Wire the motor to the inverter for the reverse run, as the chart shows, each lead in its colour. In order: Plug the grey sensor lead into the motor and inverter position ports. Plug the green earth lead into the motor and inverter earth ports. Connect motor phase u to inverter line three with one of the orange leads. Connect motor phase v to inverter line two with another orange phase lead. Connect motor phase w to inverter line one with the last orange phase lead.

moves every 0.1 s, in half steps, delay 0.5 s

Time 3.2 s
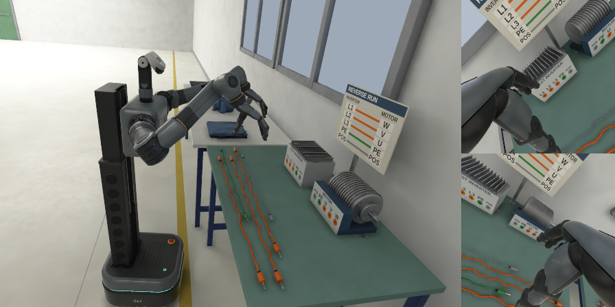C526 R526605509499600500600501502096t517487622i529606624m506607625r482607621e442605460 L539614604500600499400500498096t517513622i529394623m506393625r482393621e473604676

hold
R500496500 L500496500
R500486500e500486500 L500486500e500486500
R500474500e498472500 L500474500e500472500
R498462500e500464500 L498462500e500464500
R498452500e506462502 L498452500e500458498
R500452500e506460502 L500450500e500458498
R500458500e502462500 L500458500e500462498
R500464500e500464500 L500466500e500464500
R500466502e500464500 L500466500e500466502
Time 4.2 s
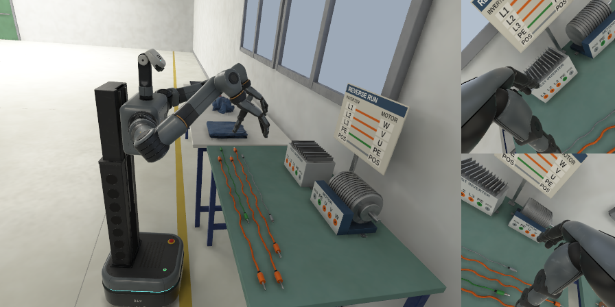C526 R526600508499600500600501502096t517487622i529606624m506607625r482607621e442600460 L539609604500600499400500498096t517513622i529394623m506393625r482393621e473599676

R500464502e500462500 L500462500e500462500
R500462500e498462500 L498462500e500462500
R500464500e498464500 L498464500e500464502
R500464500e500464500 L500464500e500464502
R500462500e500462500 L500462500e500462500
